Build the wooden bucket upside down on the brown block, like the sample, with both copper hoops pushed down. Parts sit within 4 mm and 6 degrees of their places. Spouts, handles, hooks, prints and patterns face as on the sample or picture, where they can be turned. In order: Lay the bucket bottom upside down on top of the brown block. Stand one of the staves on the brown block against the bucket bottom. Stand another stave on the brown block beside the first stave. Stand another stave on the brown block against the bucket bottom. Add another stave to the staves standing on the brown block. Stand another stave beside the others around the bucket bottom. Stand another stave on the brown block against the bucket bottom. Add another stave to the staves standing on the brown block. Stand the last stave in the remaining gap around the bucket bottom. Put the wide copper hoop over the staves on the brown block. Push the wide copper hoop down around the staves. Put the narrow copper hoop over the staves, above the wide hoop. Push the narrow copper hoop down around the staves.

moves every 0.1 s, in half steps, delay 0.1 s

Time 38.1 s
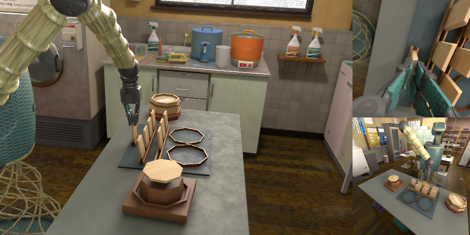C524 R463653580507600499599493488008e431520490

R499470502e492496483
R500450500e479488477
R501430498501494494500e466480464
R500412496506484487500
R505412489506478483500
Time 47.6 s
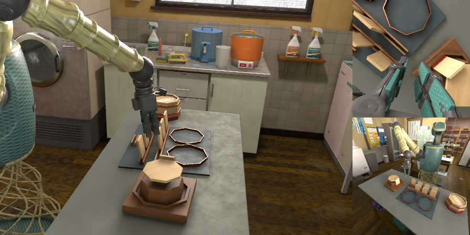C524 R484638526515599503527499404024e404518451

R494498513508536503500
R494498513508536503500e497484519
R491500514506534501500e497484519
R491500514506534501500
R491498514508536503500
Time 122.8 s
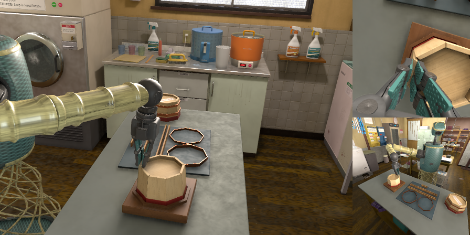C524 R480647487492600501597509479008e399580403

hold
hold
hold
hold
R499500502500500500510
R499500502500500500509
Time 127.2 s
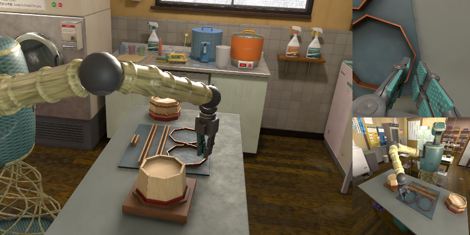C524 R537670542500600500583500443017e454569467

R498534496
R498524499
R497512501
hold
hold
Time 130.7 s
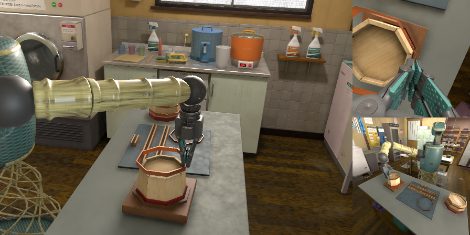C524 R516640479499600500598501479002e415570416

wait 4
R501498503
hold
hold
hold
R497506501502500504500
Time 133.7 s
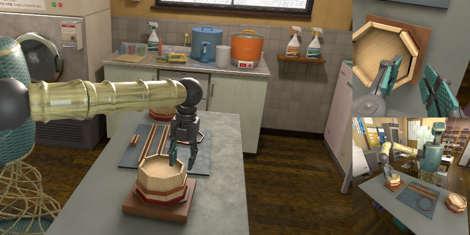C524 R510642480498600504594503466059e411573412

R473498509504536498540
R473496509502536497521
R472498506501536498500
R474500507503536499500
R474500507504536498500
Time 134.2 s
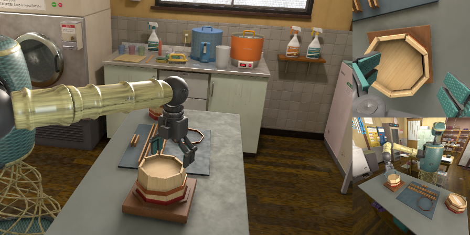C524 R503641482502600506579502439112e406574408

R472500506502534497500
R472498506502534497500e480520483
R474500507501536498500e482518484
R474502507501536498500e484514488
R473500509502534497500e482516487
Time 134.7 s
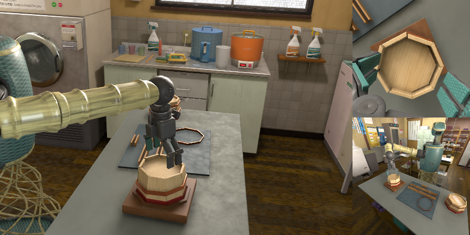C524 R496642484507600506551502414112e399579403

R472500506502534497500e482516487
R472502506499536497500e486514489
R474502507499536497500
R474502507499536497500
R474504507499536497500
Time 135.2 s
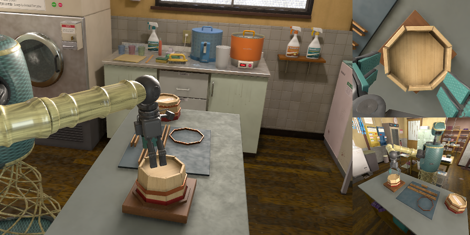C524 R488642485512599503518501402112e395583400

R474506507499534497500
R474508507501534498500
R473512505499532497500
R473516505499528497500
R481518504499520497500
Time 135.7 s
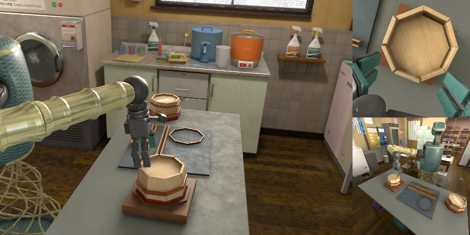C524 R481645487515599498486500401112e392586398

R490520505500510500500
R496516502
R499506502
R499500502500500500500
hold
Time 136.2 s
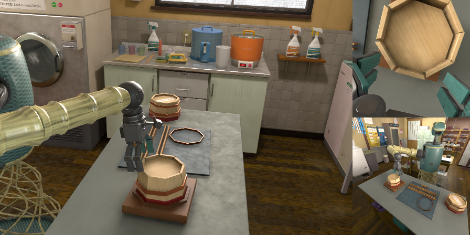C524 R479649487516599497479500402112e392587398

hold
R502490501
R506482499
R524474496501500506500
R546470491501500513500
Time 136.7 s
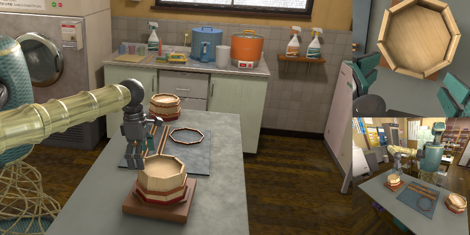C524 R480646487515599497479500402112e393586398

R572478486503500518500e548440540
R592488482506500525500e566440553
R598500479506500528500e577446562
R597508481506500525500
R578518485504500519500
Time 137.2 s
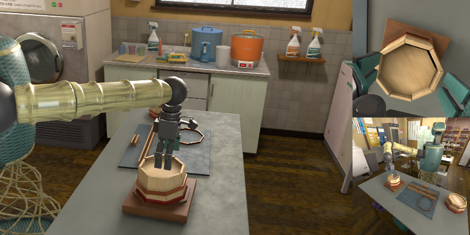C524 R503643482493600502479500402112e407571410

R556526490501500513500
R529526492501500506500
R509520496
R498510499
R497502501498500499500
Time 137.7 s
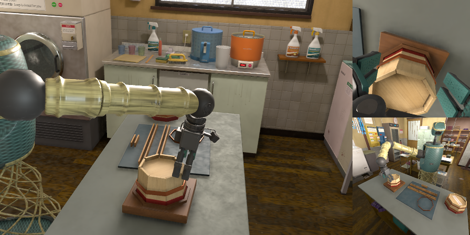C524 R513649480484599504479501402112e419568421

hold
R499498502
hold
hold
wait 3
R502512501
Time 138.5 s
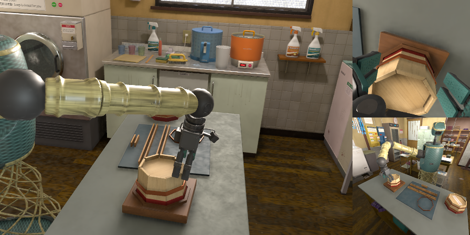C524 R513649480484599503479500402112e419568421

R506526501e509514501
R506542501
R502552501
R499546502
R499534502
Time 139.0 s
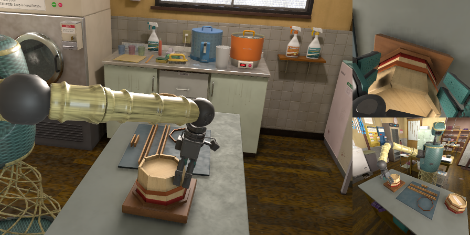C524 R514658480484599503479500402112e422571421

R502528501
R503526499
R502528501
R502528501e506516499
R501528503
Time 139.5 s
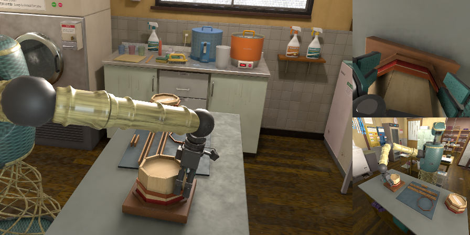C524 R515666480484599502479499402112e424573423

R499526502
hold
hold
hold
R497532501
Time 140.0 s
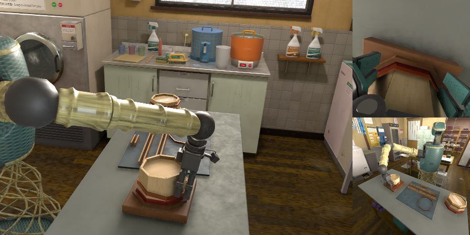C524 R515667480483599502479499402112e425573423

R497538501
R497538501
R498538499
hold
hold
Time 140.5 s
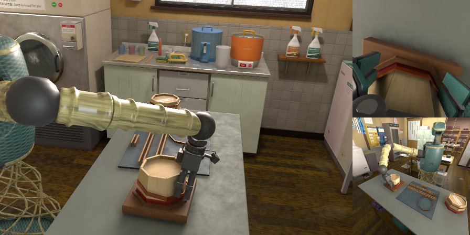C524 R515668480483598502479499402112e426573424

R498528499
R498516499
R498490499
R498458499e479492484
R499418502e478484486
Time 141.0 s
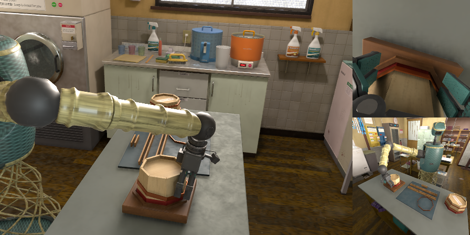C524 R515667480483598503479499402112e425573423

R493398503e476474490
R471408508498502492500e458476476
R447430514496500483500e439490457
R421458517497500479500e426512442
R405482520495500478500e421532434
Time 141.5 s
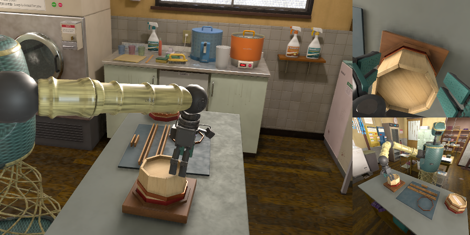C524 R507644481493600502479500402112e410570413

R398500523493500477500e423550435
R401508523493500477500e430562442
R417520519495500482500
R439528514497500489500
R468528510499500494500
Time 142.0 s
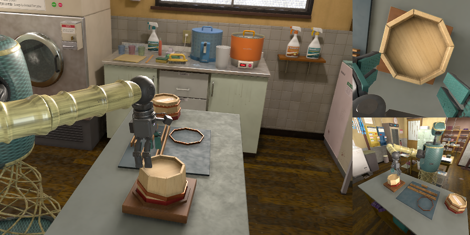C524 R484645486513599497478500402112e395582400

R488522504
hold
R499502502
hold
hold
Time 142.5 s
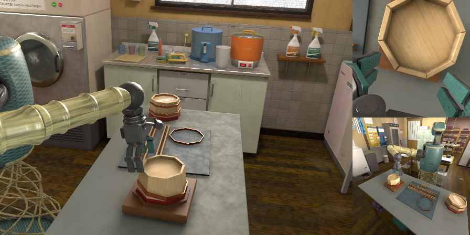C524 R480649487516599496478500402112e393586398

R497514501
R493532500
R494546499
R497552501
R498546503
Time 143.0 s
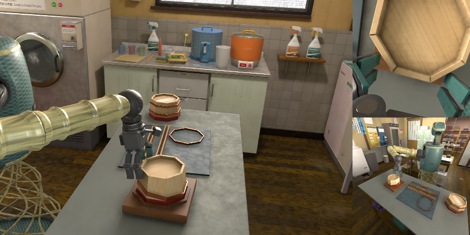C524 R479659487515599496478500402112e393589398

R496532502
R494526501
R496524500
R497522501
R499526502502500501500
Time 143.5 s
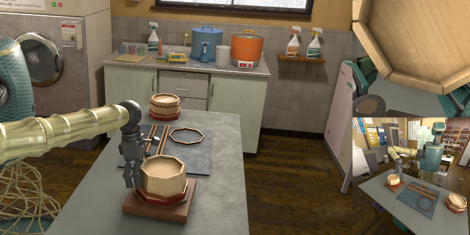C524 R478665487516599496478500402112e394590398

hold
hold
R503508499
hold
R503506499
R503496499
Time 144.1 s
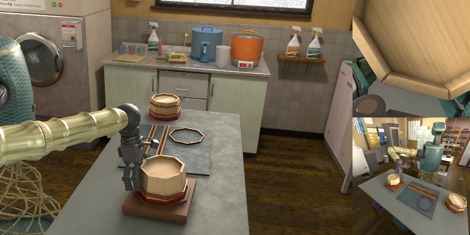C524 R477667488517599498478501402112e393591397

R503486499
R504476500
R503472502
R502480501
hold
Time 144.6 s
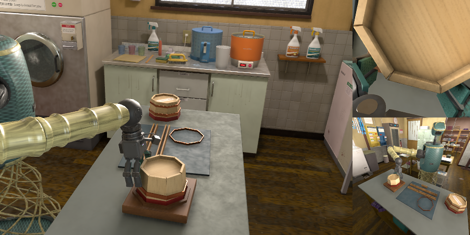C524 R478663488516599497478501402112e393590398

hold
hold
R501510503
R502522501
R500524500
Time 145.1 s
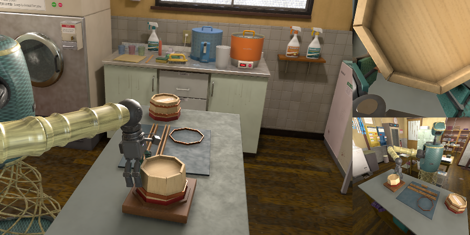C524 R478665488515599497478500402112e394589398

R497520501e501512498
R500518500
R500512500
hold
hold
R502498501
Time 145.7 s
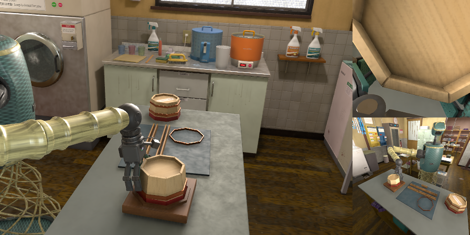C524 R478667487516599496478500402112e394591398

R502486501
R500460500
R497436501
R500416504
R506408513498498499460
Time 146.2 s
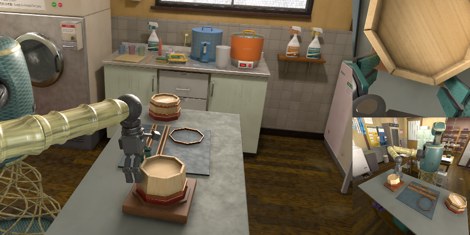C524 R478657487516599497478500402112e393590397

R524430544498492492460
R541464573497486486460e551418546
R551488584497478482460e556428550
R549498580497474479460e551446546
R543502574498470477461
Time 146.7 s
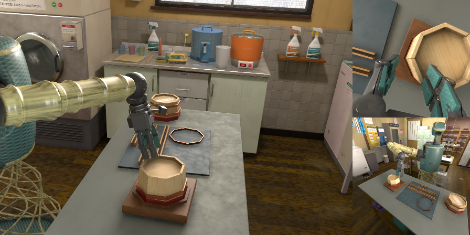C524 R489644505529596497494499400032e404570409

R543504574497468479500
R545504578496468481500
R546506581495466485500
R547508584495464492500e559472561
R548510585492464497500e565476569
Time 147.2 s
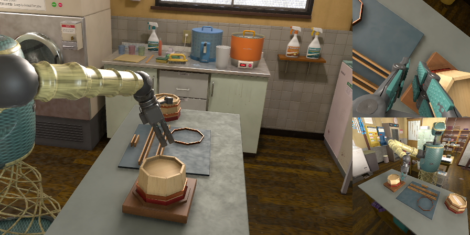C524 R500645524542591504521494402018e415561421

R550512586491464499500
R550510586493464500500
R550508586493464500500
R548510585491464499500e558494577
R550510586489464498500e557502578
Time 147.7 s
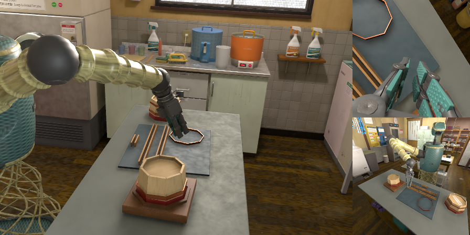C524 R514648547539592510552487415018e432554442

R550512586490464501500e556504580
R546512581490466505500e553508581
R543512574486468510500e552516582
R540514568486470515500
R538514564488472519500
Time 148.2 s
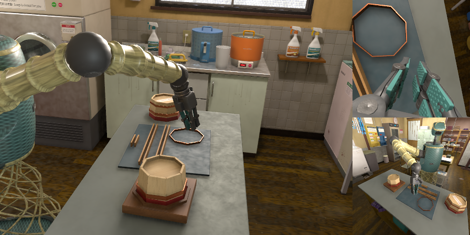C524 R526651568530595510577483438018e447555465

R534516562487474520500
R534520562486476522500
R537530566488478523500e549554599
R537540566491480522500
R529552549492486516500
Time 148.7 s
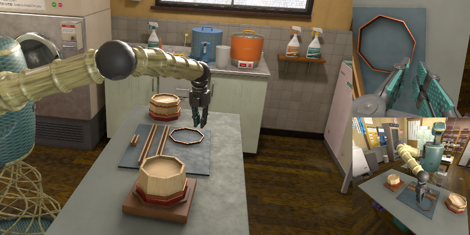C524 R538658588504600502592497461018e463569496

R517554530495492508500
R506542513
R502524501
R498510499
hold
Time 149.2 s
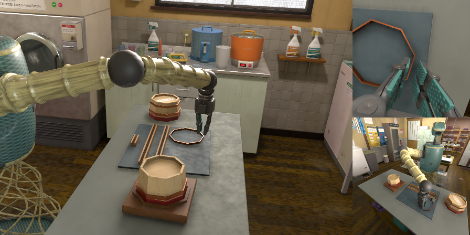C524 R540668591500600500594500465018e465575504

hold
R500500500
hold
hold
hold
R500500500
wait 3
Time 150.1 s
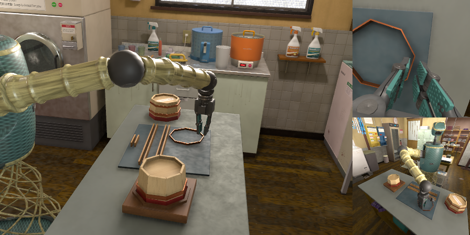C524 R540668591500600500594500465018e465575504

R499510497
R499522494500502500500e504516493
R498532496
R498534496
R498526496
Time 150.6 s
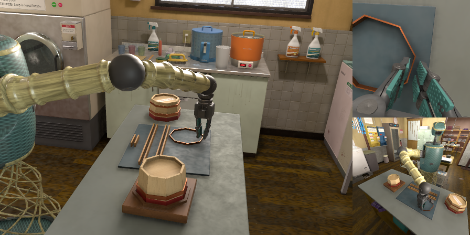C524 R540673591500600500593500464018e466577503

R498514499
hold
hold
R500498500500500500482
hold
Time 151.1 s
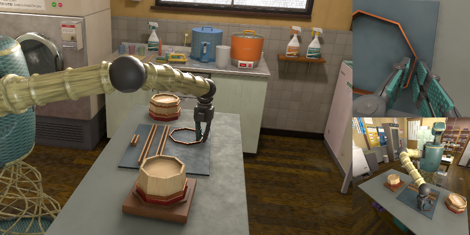C524 R540676590500600500593500464018e467579504

hold
hold
R499498502
R499490502
R500478500
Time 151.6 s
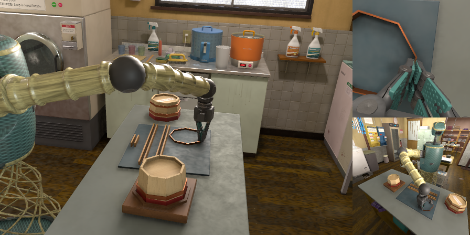C524 R540676590500600500593500464002e466579504

R499456497
R496436491501500498500e488470478
R492418471504500490500e479454447
R490414449506498483500e467442418
R485420429508498476500e456440397
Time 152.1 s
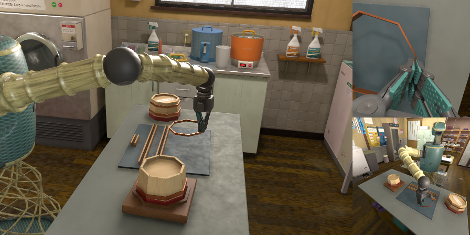C524 R538658584508600502593493464002e461567492

R481436417508496476500e451450386
R479446409505496477500e446460386
R479454402501496479500e445470392
R477460401499496487500e447480403
R477466401496496495500e450488414
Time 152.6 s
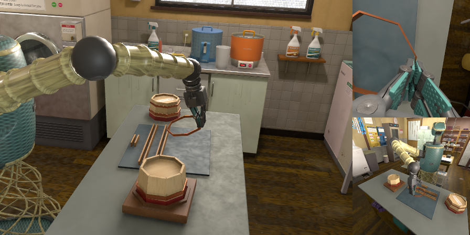C524 R533643558528596507591476467002e447557462

R477470401494498501500e453498421
R477472398493498503500e452502423
R478472396493496503500e450504426
R477470398492496502500e449506428
R477470398492498502500e448510429
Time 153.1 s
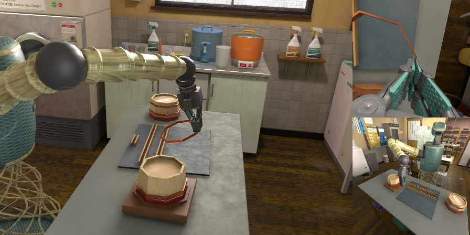C524 R527636533528596504592474471002e436557444

R477472398493498503500e447514434
R476474395495496508500e450518440
R476478395493496515500e456518449
R476484395495498523500e466520457
R475490397496498528500e473524464
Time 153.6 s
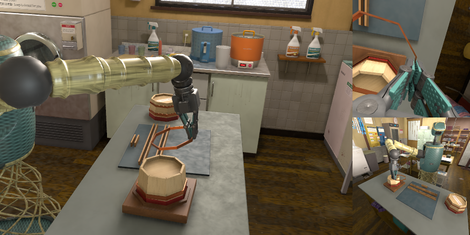C524 R521630504521598500595479476002e421562425

R475508397498496529500
R478526403500496526500
R484544431500498519500
R490554463500500512500
R497544486
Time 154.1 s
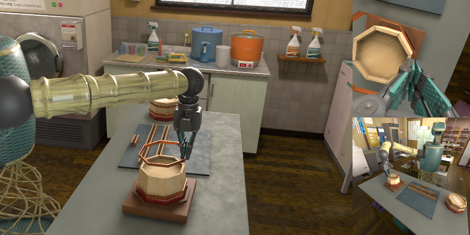C524 R515638480499600501598501479002e414571415

R499526497e506514499
R499508502499500502500
hold
R499498502
hold
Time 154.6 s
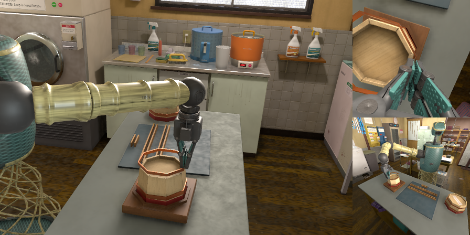C524 R515642479498600500598502478002e415573415

hold
hold
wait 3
R499504502502500501500
R499510502503500502500
R500512500
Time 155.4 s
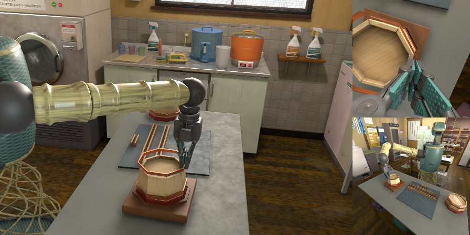C524 R515642479498600501598502478002e415573415

R500512500
R499510502
R501506503
R501502503
R499500502
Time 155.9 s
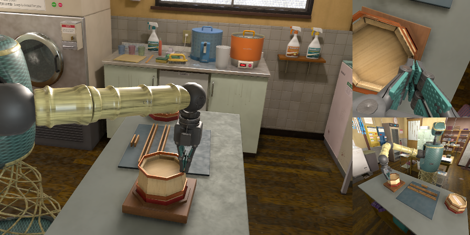C524 R515646479497600502598503478002e415574415

hold
hold
R499498502
hold
R499500502500500500510
R499500502500500500507
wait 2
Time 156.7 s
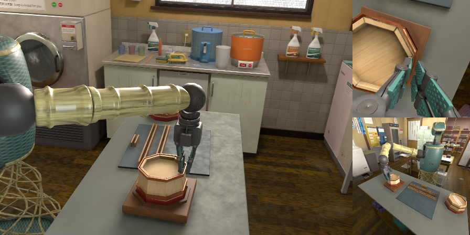C524 R515646479497600502598503478013e415574415

R499496502
R499490502
R497482501500500500540
R488472504500508500540
R480468506501518498540
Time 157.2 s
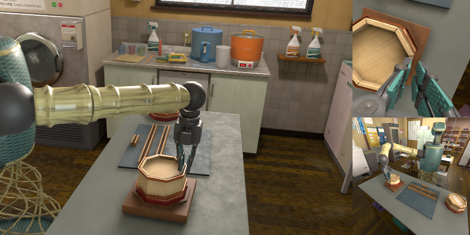C524 R515644479497600502598503478018e415573415

R474474507503526499540
R470486507503532499540e478510482
R471492508503536499540e478516479
R471496508504536498519
R471498508504536498500
